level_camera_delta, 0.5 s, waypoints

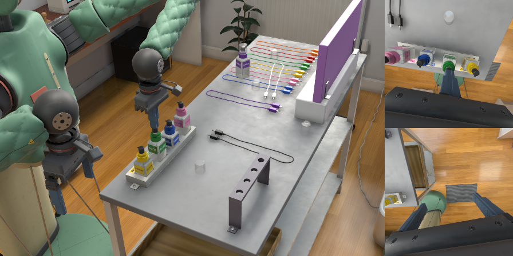R -289 711 783, 0 100 0, -32 0 -95, 110. L -154 839 1215, 0 100 0, -53 0 -85, 0. Base. Camera 998, -3 58 82, 100 4 0

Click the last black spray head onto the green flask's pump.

R499500500 L499521500500500500500 B500500500
